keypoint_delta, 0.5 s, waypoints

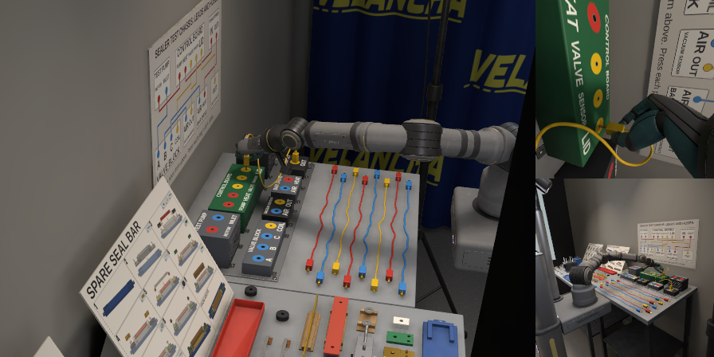R -26 867 1867, -8 69 72, -99 -12 0, 4, tips 14 28 104, 13 50 105, 6 37 52. Base. Camera 969, 2 44 90, 100 -3 0

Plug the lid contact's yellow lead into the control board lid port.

R500505500495500500504501500t501510497i502490496m500500501 B500500500
